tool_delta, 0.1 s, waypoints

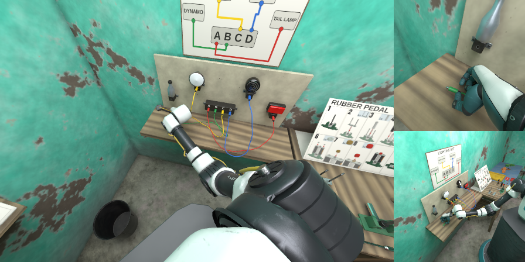R -145 626 598, -40 91 5, 3 -5 100, 9, tips 17 30 106, 18 65 108, 6 44 74, -10 41 66, -21 39 59. Base. Head -41 48. Camera 639, 2 76 64, 100 -2 0

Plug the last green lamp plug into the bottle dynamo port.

R499498522499500501501t501499500i499501500m500500500r500500500l501500499 B500500500 E502499
